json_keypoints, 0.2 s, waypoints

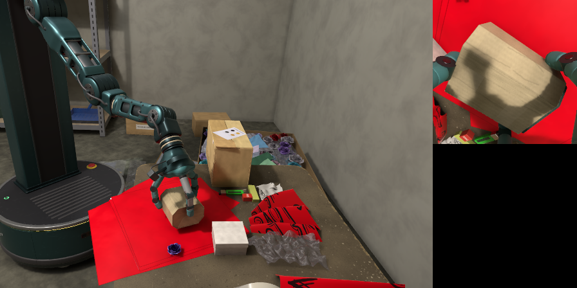R 724 -7 539, 21 0 -98, -90 39 -19, 104, tips 0 -60 152, 52 30 152, -52 30 152. Camera 1221 -540 1064, -54 73 -42, 78 62 8
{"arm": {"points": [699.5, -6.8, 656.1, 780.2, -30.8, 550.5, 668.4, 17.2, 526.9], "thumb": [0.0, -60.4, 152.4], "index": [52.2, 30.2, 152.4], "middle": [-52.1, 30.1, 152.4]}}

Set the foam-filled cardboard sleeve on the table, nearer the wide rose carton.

{"arm": {"points": [699.5, -6.9, 677.3, 773.8, -27.5, 570.3, 675.0, 13.9, 549.5], "thumb": [0.0, -53.3, 152.4], "index": [40.3, 23.8, 152.4], "middle": [-40.2, 23.7, 152.4]}}
